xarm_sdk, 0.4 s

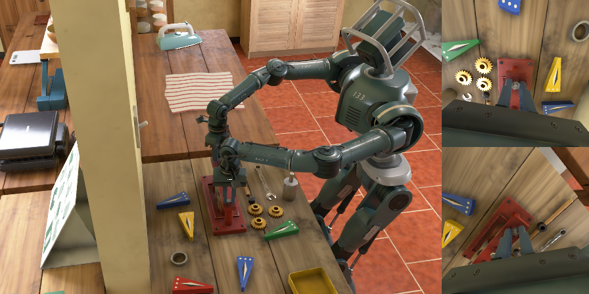R 609 -35 139, 0 0 -100, -59 -80 0, 16. L 610 214 138, 0 1 -100, 98 -18 0, 16. Base. Camera 876 1459 1269, -15 -80 -58, -98 18 1
right.set_servo_cartesian([608.9, -35.3, 138.5, -179.8, 0.0, -36.5])
right.set_gripper_position(125)
left.set_servo_cartesian([610.2, 213.8, 137.7, -179.9, -0.7, 79.4])
left.set_gripper_position(124)
base.move(0.0, 0.0, 0.0)

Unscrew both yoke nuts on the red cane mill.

right.set_servo_cartesian([610.1, -35.1, 138.6, -180.1, -0.4, 13.8])
right.set_gripper_position(1)
left.set_servo_cartesian([610.5, 212.5, 137.7, -180.4, -0.3, 130.0])
left.set_gripper_position(0)
base.move(0.1, 0.0, 0.0)
